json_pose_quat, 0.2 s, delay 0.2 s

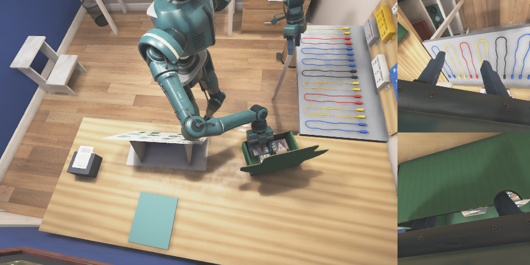R 543 -251 45, 38 -42 -82, 75 67 0, 80. L 467 201 255, 32 -16 -93, 11 99 -13, 62. Base. Camera 552 -628 1035, -30 29 -91, 85 51 -11
{"right": {"position": [0.543, -0.251, 0.045], "rotation": [0.270, 0.390, 0.872, -0.121], "gripper": 0.080}, "left": {"position": [0.467, 0.201, 0.255], "rotation": [0.167, 0.041, 0.982, -0.073], "gripper": 0.062}, "base": [0.000, 0.000, 0.000]}

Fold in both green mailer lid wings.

{"right": {"position": [0.541, -0.249, 0.067], "rotation": [0.269, 0.390, 0.872, -0.121]}}
